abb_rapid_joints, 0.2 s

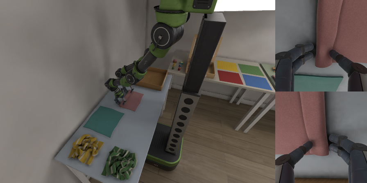R joints -15 26 35 11 -104 14, 460 -94 822, -7 0 -100, 100 0 -7, 35, tips 0 -27 146, 12 26 147, -12 25 146. L joints -15 26 35 11 -104 14, 459 92 821, -8 0 -100, -100 0 8, 34, tips 0 26 146, 12 -25 146, -12 -25 147. Torso joints 816. Base. Camera -20 869 1760, 27 -70 -66, -93 -36 0
T_ROB_R: MoveAbsJ [-15.3,26.2,35.2,10.7,-104.1,13.7], vmax, fine, tool0;
T_ROB_R: g_MoveTo 35.1;
T_ROB_R: Set_thumb [0.0,-26.9,145.9];
T_ROB_R: Set_index [11.5,25.6,146.6];
T_ROB_R: Set_middle [-11.5,25.1,146.4];
T_ROB_L: MoveAbsJ [-15.5,26.3,34.8,11.2,-104.0,14.1], vmax, fine, tool0;
T_ROB_L: g_MoveTo 34.0;
T_ROB_L: Set_thumb [0.0,26.3,145.6];
T_ROB_L: Set_index [11.5,-24.7,146.3];
T_ROB_L: Set_middle [-11.5,-24.9,146.8];
Set_torso [815.7];
Set_base [0.0,0.0,0.0];

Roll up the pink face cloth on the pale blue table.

T_ROB_R: MoveAbsJ [-15.3,26.1,35.2,10.7,-104.1,13.7], vmax, fine, tool0;
T_ROB_R: g_MoveTo 28.9;
T_ROB_R: Set_thumb [0.0,-21.9,144.9];
T_ROB_R: Set_index [11.5,21.6,146.6];
T_ROB_R: Set_middle [-11.5,21.1,146.4];
T_ROB_L: MoveAbsJ [-15.5,26.3,34.8,11.2,-103.9,14.1], vmax, fine, tool0;
T_ROB_L: g_MoveTo 27.7;
T_ROB_L: Set_thumb [0.0,21.2,145.6];
T_ROB_L: Set_index [11.5,-21.7,147.3];
T_ROB_L: Set_middle [-11.5,-19.9,146.8];
